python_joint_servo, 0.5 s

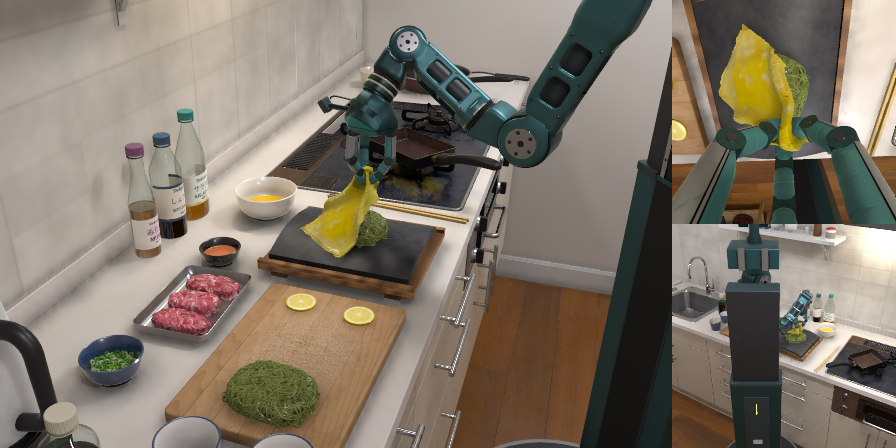R joints 45 16 108 39 -101 124, 418 -233 168, 7 -3 -100, -90 -43 -5, 3, tips 0 -8 154, 9 5 152, -9 5 152. Torso joints 811. Base. Camera 722 943 681, -18 -87 -45, -98 21 0
arm.servo_j([0.779, 0.278, 1.889, 0.685, -1.760, 2.170])
arm.gripper.move(0.003)
arm.move_thumb(0.000, -0.008, 0.154)
arm.move_index(0.009, 0.005, 0.152)
arm.move_middle(-0.009, 0.005, 0.152)
torso.move(0.811)
base.move(0.000, 0.000, 0.000)

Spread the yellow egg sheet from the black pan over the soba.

arm.servo_j([0.891, 0.203, 1.857, 0.701, -1.742, 2.016])
arm.gripper.move(0.000)
arm.move_thumb(0.000, 0.004, 0.147)
arm.move_index(-0.002, -0.001, 0.146)
arm.move_middle(0.002, -0.001, 0.146)
